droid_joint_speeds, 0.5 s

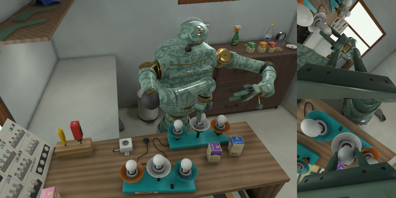R joints 107 21 -89 119 -118 110 27, 368 -39 189, -1 -1 -100, -58 81 -1, 48. L joints 56 69 -50 125 -33 46 28, 399 116 305, 2 -100 0, 50 1 87, 42. Torso joints 278. Base. Camera 1064 -539 949, -76 22 -61, 31 95 -3

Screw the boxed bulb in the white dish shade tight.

[-0.26, -0.01, 0.24, 0.00, -0.33, 0.36, 1.88, 0.60, 0.00, 0.00, 0.00, 0.00, 0.00, 0.00, 0.00, 0.62, 0.002, 0.000, 0.000, 0.000]
